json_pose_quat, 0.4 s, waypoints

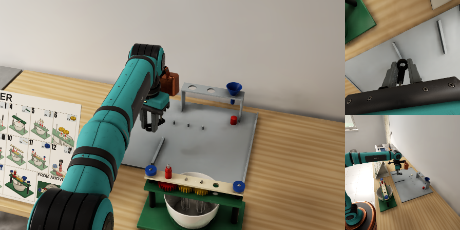R 667 104 990, 0 0 -100, 14 99 0, 24. Base. Camera -219 -282 1801, 74 26 -62, 33 -94 0
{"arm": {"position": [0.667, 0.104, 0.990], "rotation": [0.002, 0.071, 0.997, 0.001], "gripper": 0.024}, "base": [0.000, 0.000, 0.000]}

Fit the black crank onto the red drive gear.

{"arm": {"position": [0.616, 0.068, 1.022], "rotation": [-0.001, 0.358, 0.934, -0.001], "gripper": 0.019}}
